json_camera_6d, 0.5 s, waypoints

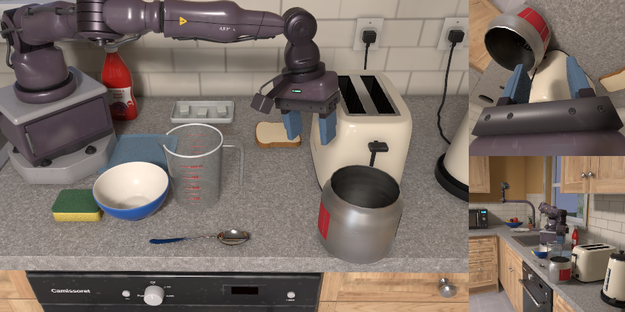R 132 -42 733, 19 86 47, -78 -16 61, 54. Camera 603, -1 -81 -59
{"arm": {"position": [0.132, -0.042, 0.733], "rotation": [-0.601, 0.478, -0.641, -0.776, -0.156, 0.611], "gripper": 0.054}}

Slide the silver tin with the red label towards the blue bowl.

{"arm": {"position": [0.168, -0.003, 0.716], "rotation": [-0.258, 0.569, -0.781, -0.924, 0.090, 0.371], "gripper": 0.050}}
